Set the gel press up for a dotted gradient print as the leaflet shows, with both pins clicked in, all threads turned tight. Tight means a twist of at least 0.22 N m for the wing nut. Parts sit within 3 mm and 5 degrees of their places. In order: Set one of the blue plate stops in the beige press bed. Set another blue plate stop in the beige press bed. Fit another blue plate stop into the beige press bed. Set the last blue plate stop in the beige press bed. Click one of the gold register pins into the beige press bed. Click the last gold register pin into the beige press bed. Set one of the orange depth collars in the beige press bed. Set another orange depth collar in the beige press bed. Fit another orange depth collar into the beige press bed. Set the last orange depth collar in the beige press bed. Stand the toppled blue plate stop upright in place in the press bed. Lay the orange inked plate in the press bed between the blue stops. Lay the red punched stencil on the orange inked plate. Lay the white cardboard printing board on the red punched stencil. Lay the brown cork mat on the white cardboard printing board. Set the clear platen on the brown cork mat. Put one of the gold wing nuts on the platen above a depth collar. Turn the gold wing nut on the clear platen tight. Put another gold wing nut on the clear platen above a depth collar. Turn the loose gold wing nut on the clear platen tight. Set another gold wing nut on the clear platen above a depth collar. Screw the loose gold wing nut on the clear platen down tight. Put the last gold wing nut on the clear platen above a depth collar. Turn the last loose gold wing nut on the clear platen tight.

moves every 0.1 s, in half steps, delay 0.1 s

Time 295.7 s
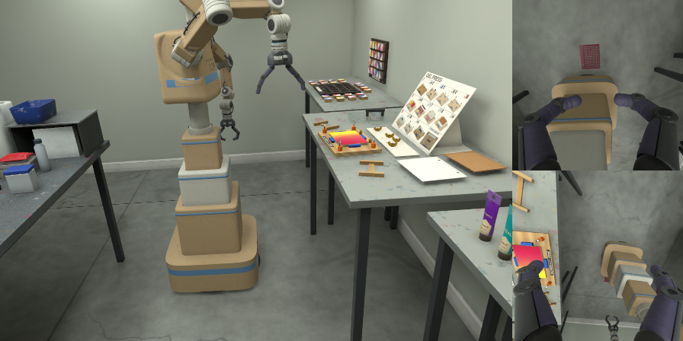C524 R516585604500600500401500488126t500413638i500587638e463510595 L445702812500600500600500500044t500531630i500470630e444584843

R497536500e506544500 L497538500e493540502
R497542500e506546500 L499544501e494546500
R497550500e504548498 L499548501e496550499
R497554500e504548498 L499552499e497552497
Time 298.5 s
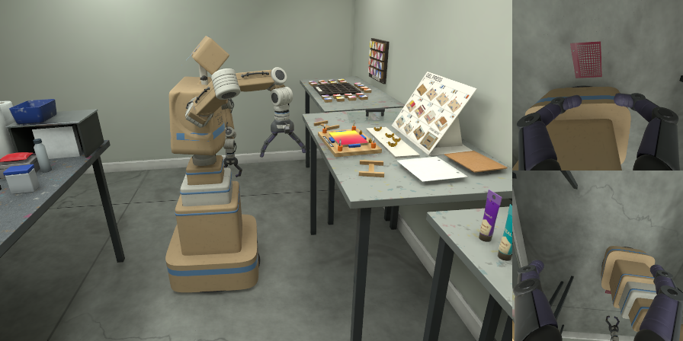C524 R516650604500600500401500488126t500413638i500587638e465574591 L444767812499600500600501500044t500531630i500470630e440649844

R497540500e506542500 L499540499e501544501
R497540500e506544500 L499540499e501544501
R497542500e506546500 L500542500e501546501
R497544500e506546500 L500544500e500548500
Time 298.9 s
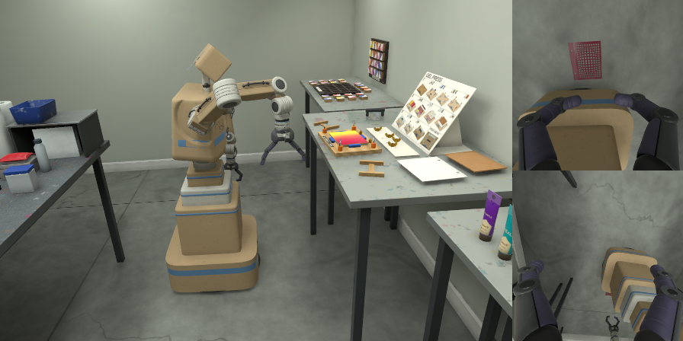C524 R516658604500600500401499488126t500413638i500587638e465583590 L444775812500600500600500500044t500531630i500470630e440658844

R499542499e506544500 L499542499e500546500
R499540499e506544500 L499542499e500544500
R497542500e507544498 L500542500e500546500
R497540500e504542498 L500540500e500542500
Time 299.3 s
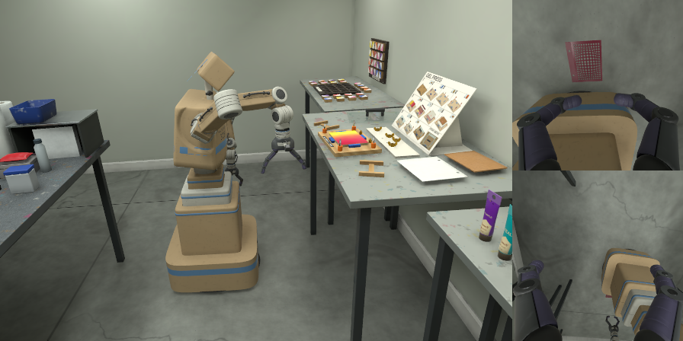C524 R516668604500600500401499488126t500413638i500587638e465592589 L444785812499600500600501500044t500531630i500470630e440667845

R497538500e506540500 L499538501e500542503
R499538499e506542500 L499538501e500542503
R497534500e504540501 L500534500e500538503
R497530500e504538501 L500532500e499538504
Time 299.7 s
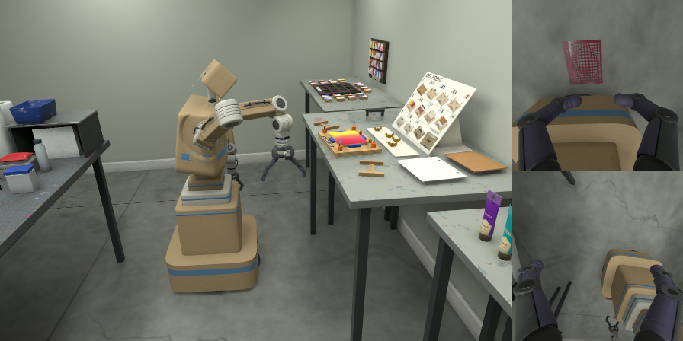C524 R516676604500600500401500488126t500413638i500587638e465601589 L444793812500600500600500500044t500531630i500470630e440676845

R497524500e504532501 L501524501e499530504
R499516499e504522501 L501518499e499522501
R499508499e504512501 L501510499e497514500
Re503504503
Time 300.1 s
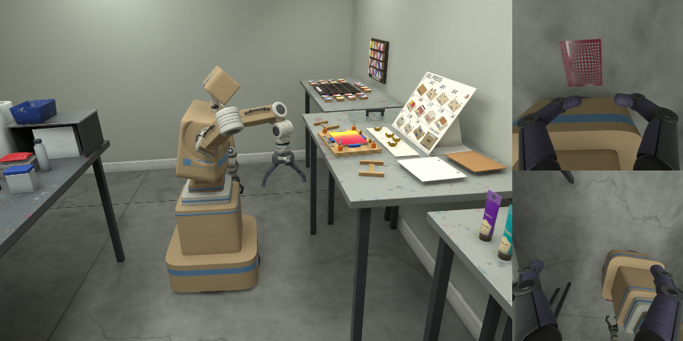C524 R516682604500600500401500488126t500413638i500587638e465607588 L445799812500600500600500500044t500531630i500470630e440682846

hold
hold
hold
R497508500 L497506500
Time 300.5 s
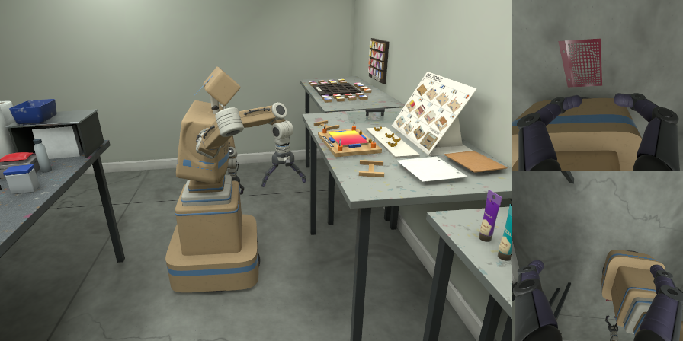C524 R516682604500600500401500488126t500413638i500587638e465608589 L445800812500600500600500500044t500531630i500470630e439683846

R499520501e506522500 L497520500e496522499
R500536500e507538498 L496534499e493538502
R500548500e507548498 L494546497e494548500
R499554499500500500500e507550495 L497552500500500500500e496552496
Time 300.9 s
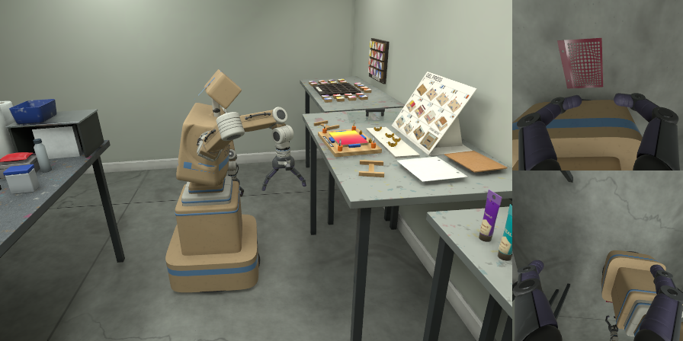C524 R516688604499600500401499488126t500413638i500587638e466612588 L444805812499600500600501500044t500531630i500470630e438687846

R497554500e510550495 L497552500e498552496
R500550500500500503500e513548498 L497544500e499546499
R501552501502500504500e520546502 L500540500e500542500
R501554501500500506500e521546503 L499538501e500542500
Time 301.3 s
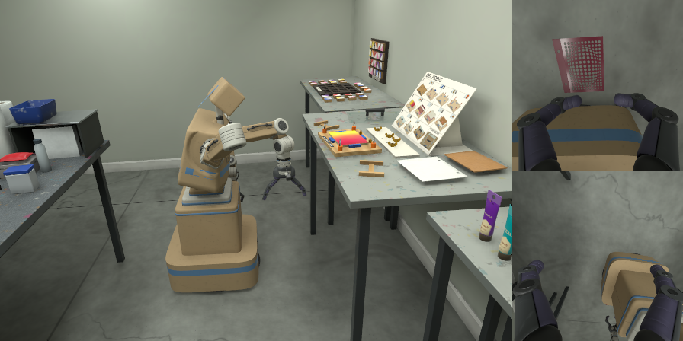C524 R516699604498600500401498488126t500413638i500587638e467622587 L444815812499600500600501500044t500531630i500470630e438697845

R501554501500500506500e521548503 L500538500500500500500e501542501
R503562500499500507500e526554502 L497544500e500546500
R501562499499500507500e526554502 L500542500e501546499
R501558499500500506500e523550502 L500538500e501542501
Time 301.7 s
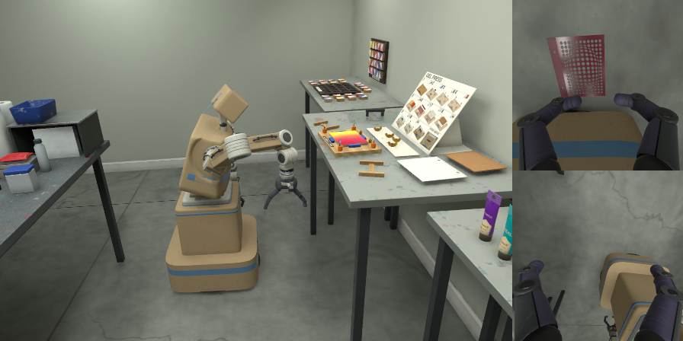C524 R517712604493600499401493488126t500413638i500587638e471632587 L443825812499600500600501500044t500531630i500470630e438706845

R500558500502500507500e523550502 L500538500e501542501
R500562500502500507500e526552502 L500542500e500544500
R500560500499500507500e526552502 L503540500e500544500
R500548500500500506500e520548502 L504532498e502536504
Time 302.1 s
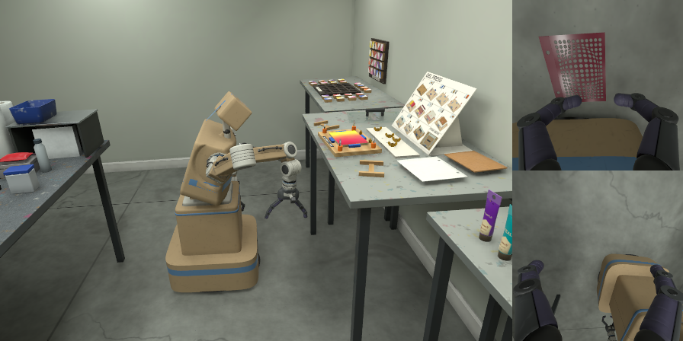C524 R517725604488599500401488488126t500413638i500587638e475643587 L444833812499600500600501500044t500531630i500470630e438715846

R500526500500500503500e513532504 L506518500500500497500e500524506
L504504501
R497498500
hold
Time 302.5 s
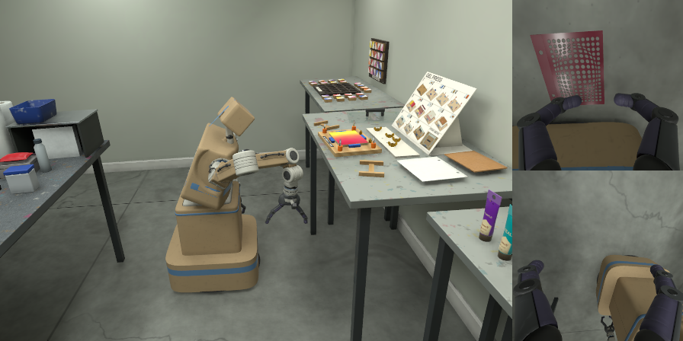C524 R517730604487599500402487488126t500413638i500587638e477650587 L445836812500600500600500500044t500531630i500470630e438720846

hold
hold
hold
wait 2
L499524501
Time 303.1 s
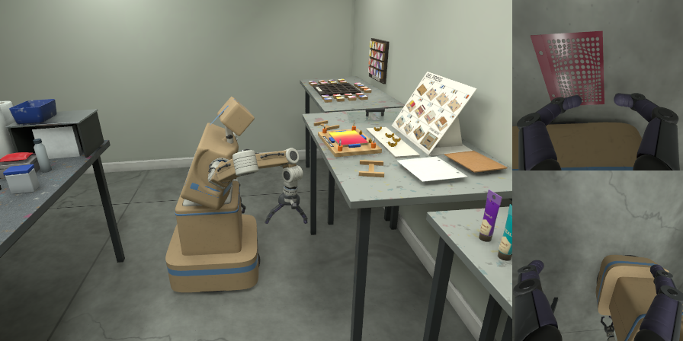C524 R517730604486599500402486488126t500413638i500587638e477649587 L445836812500600500600500500044t500531630i500470630e438720846

L499550501500498503500
L499564501
L500564503500498503500
L499568504502500504500
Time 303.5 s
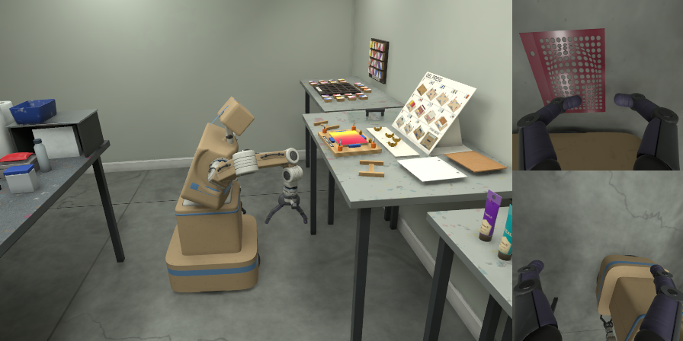C524 R517730604486599500402486488126t500413638i500587638e477649587 L445847812499600500600501501044t500531630i500470630e437726843

L500566503502500504500
L499554501
L499542501500500503500
L499524501
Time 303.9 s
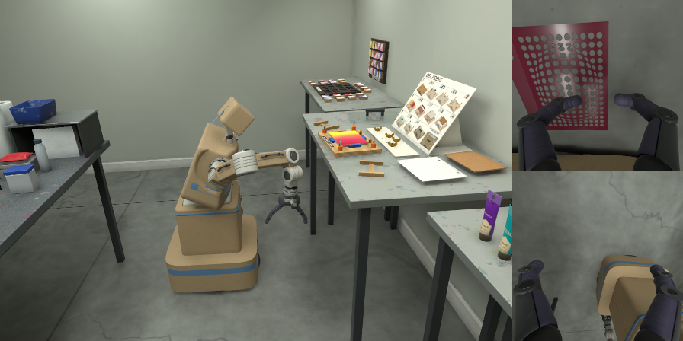C524 R517730604486599500402486488126t500413638i500587638e477649587 L445860813496600500600504501044t500531630i500470630e438736835

hold
hold
L500498500
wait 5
L500500500
hold
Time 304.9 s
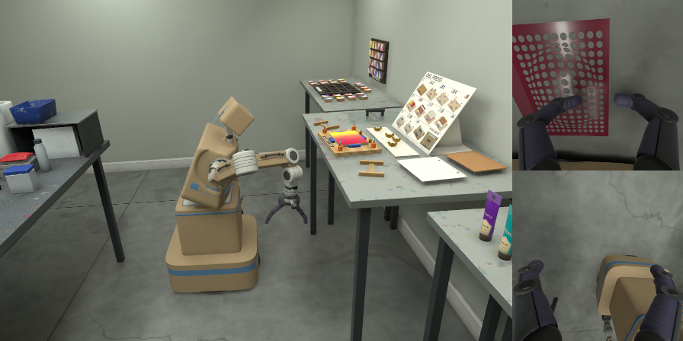C524 R517730604486599500402486488126t500413638i500587638e477649587 L445862813495600500600505501044t500531630i500470630e439739832

L500502500
hold
L499500499
L499500499
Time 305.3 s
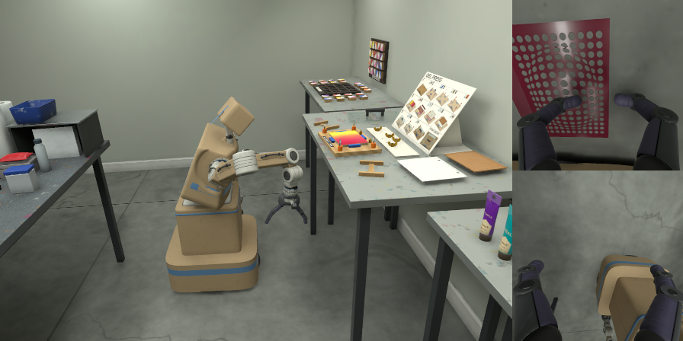C524 R517730604486599500402486488126t500413638i500587638e477649587 L445862813495600500600505501044t500531630i500470630e439739832

hold
L500502500
hold
hold
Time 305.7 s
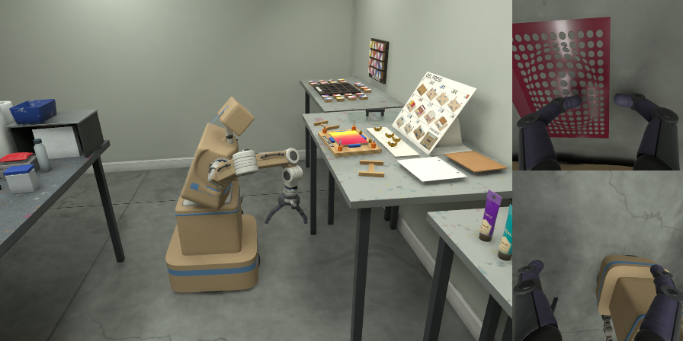C524 R517730604486599500402486488126t500413638i500587638e477649587 L445863813495600500600505501044t500531630i500470630e439739831

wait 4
L499500501
hold
L500502500
hold
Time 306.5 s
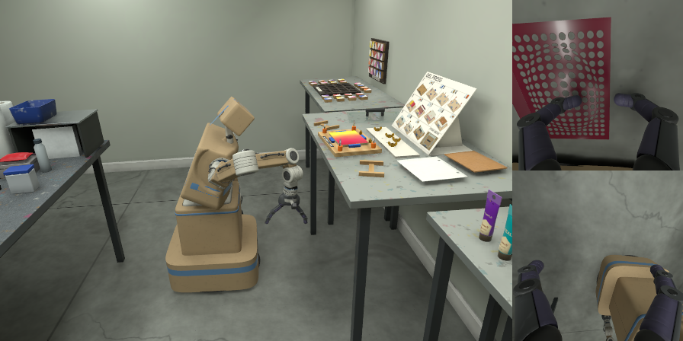C524 R517730604486599500402486488126t500413638i500587638e477649587 L444863813495600500600505501044t500531630i500470630e439740831

hold
L500500500
L500502500
L499502499
L499502499
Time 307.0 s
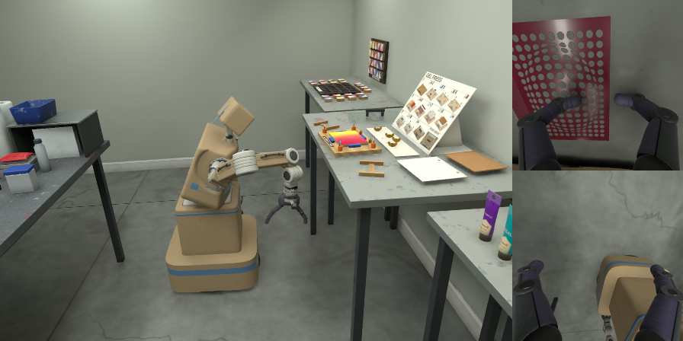C524 R517730604486599500402486488126t500413638i500587638e477649587 L445864813495600500600505501044t500531630i500470630e439740830

hold
L500502500
hold
L500502500
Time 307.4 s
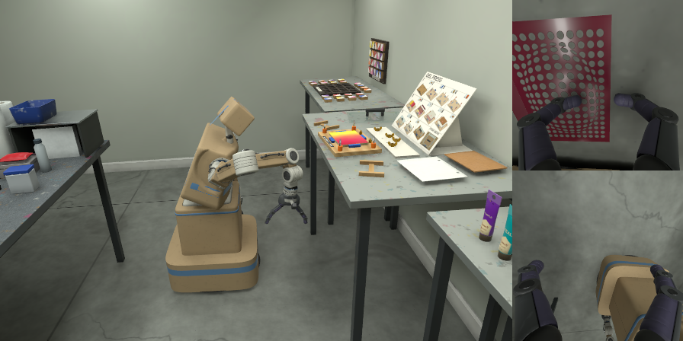C524 R517730604486599500402486488126t500413638i500587638e477649587 L444865813495600500600505501044t500531630i500470630e439741830

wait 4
Lt500500502i500500501
hold
hold
hold
Lt500501501
hold
hold
Lt500501501
hold
hold
L500488500500496500500t500501501
L500480500500490500500
L499482501500478500500
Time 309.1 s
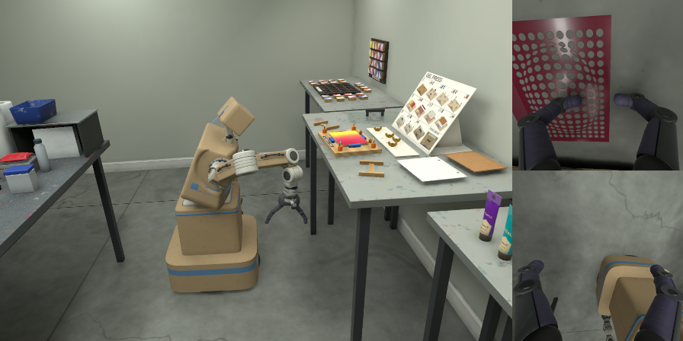C524 R517730604486599500402486488126t500413638i500587638e477649587 L444864813496600500600504502044t500531630i500470631e439740830

R500498500 L499490501501470499500
L499494499501464499500t500500499
L499494499501462499500
L500494500500460500500
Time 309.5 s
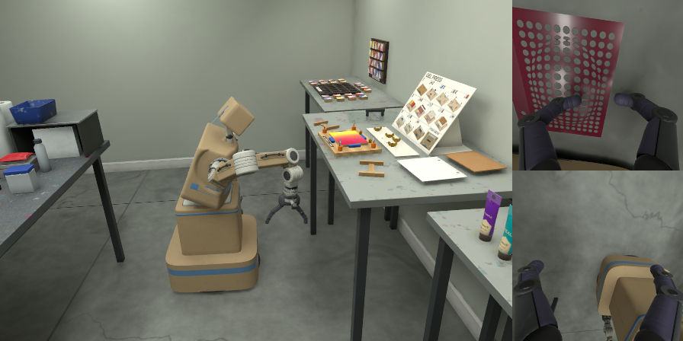C524 R517730604486599500402486488126t500413638i500587638e477649587 L444862813496600500598504521044t500531631i500470631e437739832

L499496501500460500500
L500496500501460499500
L499496499501462499500
L500496500501462499500
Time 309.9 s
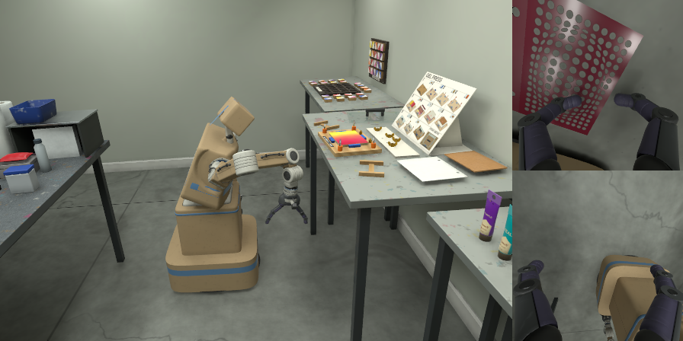C524 R517730604486599500402486488126t500413638i500587638e477649587 L444861813496600499588503548044t500531630i500470631e434738832

L497496500501462499500
L500496500501460499500
L500496500501460499500
L500498500501462499500
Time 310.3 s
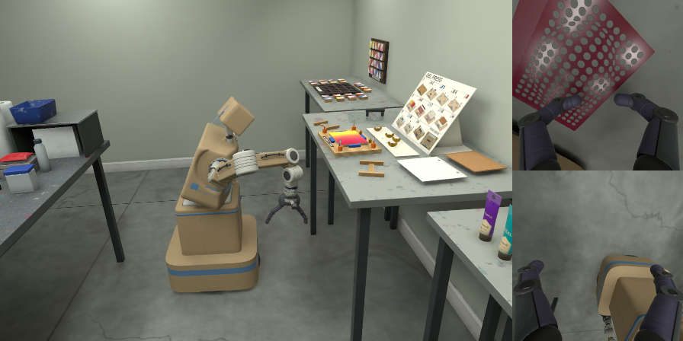C524 R517730604486599500402486488126t500413638i500587638e477649587 L444861813497600499571502570044t500531630i500470631e431738831

L497498500500462497500
L497496500500462497500
L500496500500462500500
L500496500500460500500
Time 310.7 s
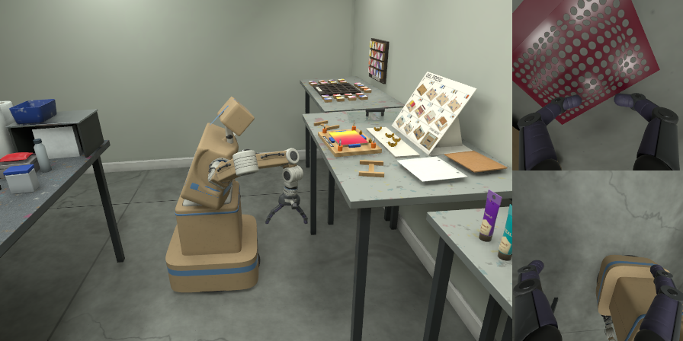C524 R517730604486599500402486488126t500413638i500587638e477649587 L444860813499600499549501587044t500531630i500470631e428738831

L499498501501460499500
L497498500501462499500
L499496499501462499500
L499496499501462499500
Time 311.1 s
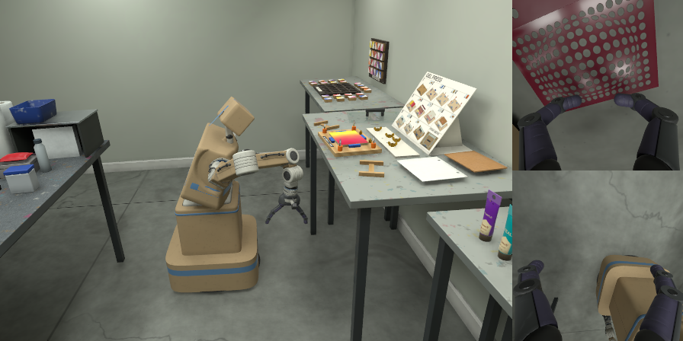C524 R517730604486599500402486488126t500413638i500587638e477649587 L444860813499600500523501597044t500531630i500470631e426738829

L500498500500462500500
L500498500500460500500
L499498499500460500500
L499498499501460499500
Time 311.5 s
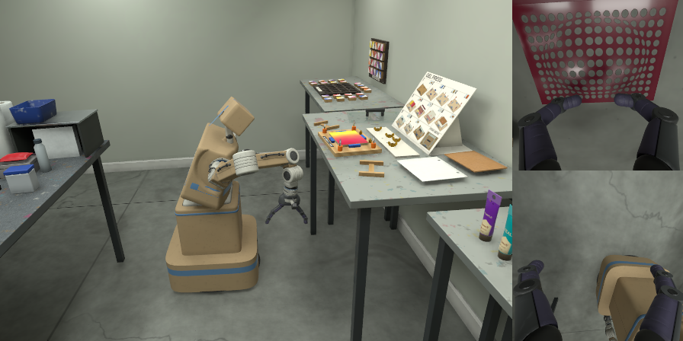C524 R517730604486599500402486488126t500413638i500587638e477649587 L444860813499600500495500600044t500531630i500470631e423739828

L499498501501462499500
L500498500500462500500
L500498500500462500500
L497500500500462500500
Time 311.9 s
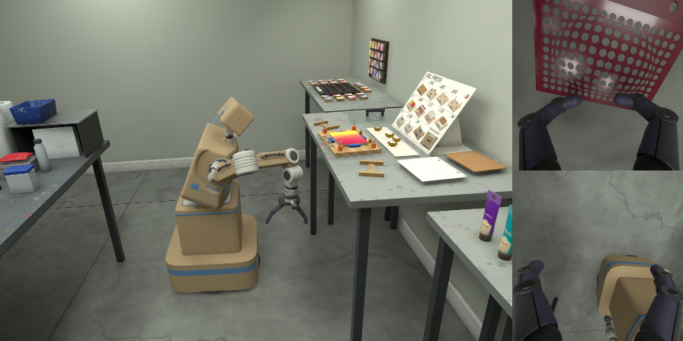C524 R517730604486599500402486488126t500413638i500587638e477649587 L444860813500600500468500595044t500531630i500470631e420739826

L499500499500460500500
L500498500500460500500
L499498501500462500500
L499498499500462500500
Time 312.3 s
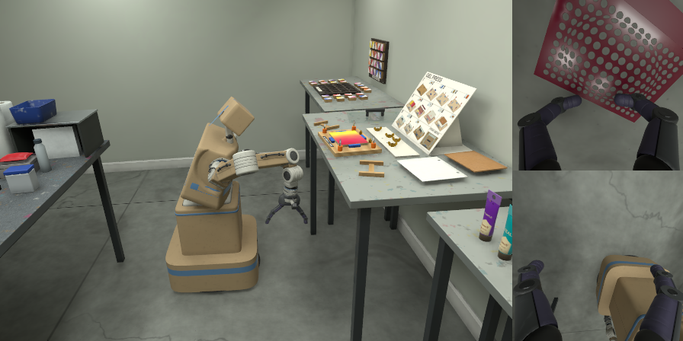C524 R517730604486599500402486488126t500413638i500587638e477649587 L443860813500600500442500582044t500531630i500470631e418740824

L500500500501462499500
L500500500501462499500
L499500501500460500500
L500498500500460500500
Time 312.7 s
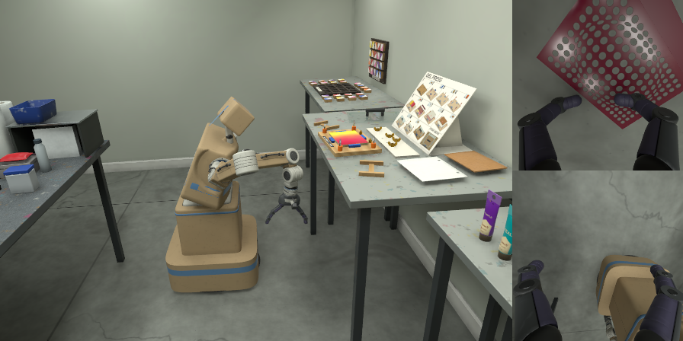C524 R517730604486599500402486488126t500413638i500587638e477649587 L443860813500600500423500563044t500531630i500470631e415741821

L499498499500460500500
L499498499500462500500
L499500501500462500500
L500500500501462499500
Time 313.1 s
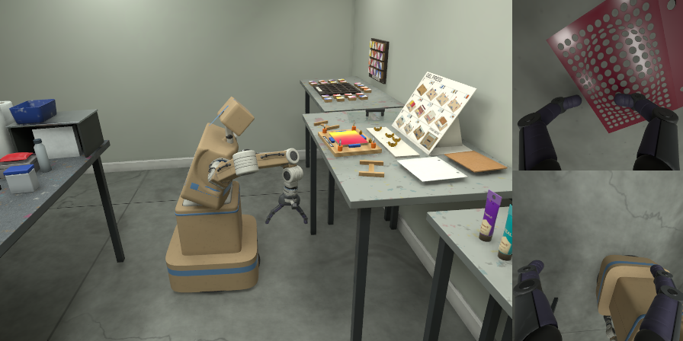C524 R517730604486599500402486488126t500413638i500587638e477649587 L443860813499600500408500539044t500531630i500470631e413742817

L499500499501462499500
L499500499500464500500
L500500500500468500500
L500502500500474500500
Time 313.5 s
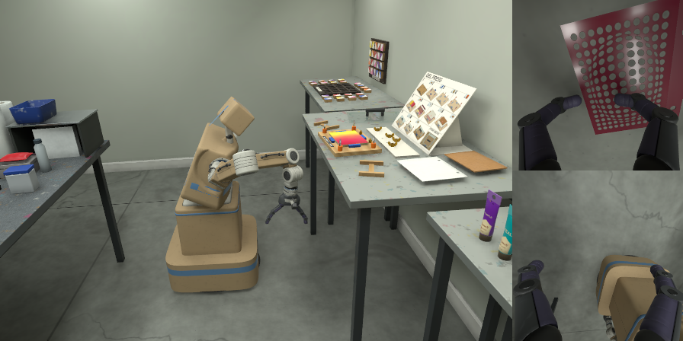C524 R517730604486599500402486488126t500413638i500587638e477649587 L443861813500600500401500513044t500531630i500470631e411743814

L499504501500482500500
L500508500
L503512500
hold
